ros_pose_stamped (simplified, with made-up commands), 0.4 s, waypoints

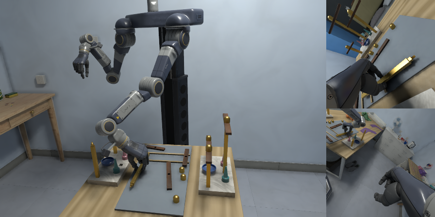R 331 -329 327, -1 0 -100, 86 50 -1, 15, tips 15 26 124, 15 68 125, 6 43 74, -10 41 66, -21 39 59. L 501 328 28, -21 -13 -97, 53 -85 0, 3, tips 15 -32 124, 16 -56 126, 6 -44 71, -10 -41 63, -21 -40 57. Base. Camera 1044 996 605, -68 -65 -34, -67 74 -5
right_pose: {position: {x: 0.3314, y: -0.3289, z: 0.3265}, orientation: {x: -0.498, y: -0.867, z: 0.004, w: 0.001}}
right_gripper: {position: 0.0149}
right_thumb: {thumb_x: 0.0146, thumb_y: 0.0258, thumb_z: 0.1245}
right_index: {index_x: 0.0153, index_y: 0.0680, index_z: 0.1253}
right_middle: {middle_x: 0.0062, middle_y: 0.0432, middle_z: 0.0742}
right_ring: {ring_x: -0.0096, ring_y: 0.0405, ring_z: 0.0655}
right_little: {little_x: -0.0210, little_y: 0.0391, little_z: 0.0592}
left_pose: {position: {x: 0.5009, y: 0.3278, z: 0.0277}, orientation: {x: 0.953, y: 0.276, z: -0.118, w: 0.034}}
left_gripper: {position: 0.0028}
left_thumb: {thumb_x: 0.0151, thumb_y: -0.0319, thumb_z: 0.1244}
left_index: {index_x: 0.0160, index_y: -0.0557, index_z: 0.1256}
left_middle: {middle_x: 0.0062, middle_y: -0.0437, middle_z: 0.0715}
left_ring: {ring_x: -0.0097, ring_y: -0.0405, ring_z: 0.0629}
left_little: {little_x: -0.0214, little_y: -0.0396, little_z: 0.0567}
base: {forward: 0.0000, left: 0.0000, turn_left: 0.000}

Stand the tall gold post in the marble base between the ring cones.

right_pose: {position: {x: 0.3313, y: -0.3281, z: 0.3269}, orientation: {x: -0.498, y: -0.867, z: 0.004, w: 0.001}}
right_gripper: {position: 0.0144}
right_index: {index_x: 0.0145, index_y: 0.0685, index_z: 0.1252}
right_middle: {middle_x: 0.0061, middle_y: 0.0433, middle_z: 0.0745}
right_ring: {ring_x: -0.0097, ring_y: 0.0406, ring_z: 0.0650}
right_little: {little_x: -0.0215, little_y: 0.0391, little_z: 0.0586}
left_pose: {position: {x: 0.5007, y: 0.3284, z: 0.0414}, orientation: {x: 0.953, y: 0.275, z: -0.118, w: 0.033}}
left_gripper: {position: 0.0000}
left_thumb: {thumb_x: 0.0161, thumb_y: -0.0461, thumb_z: 0.1198}
left_index: {index_x: 0.0179, index_y: -0.0427, index_z: 0.1206}
left_middle: {middle_x: 0.0063, middle_y: -0.0438, middle_z: 0.0666}
left_ring: {ring_x: -0.0097, ring_y: -0.0406, ring_z: 0.0594}
left_little: {little_x: -0.0209, little_y: -0.0402, little_z: 0.0535}
base: {forward: -0.0003, left: 0.0001, turn_left: 0.000}
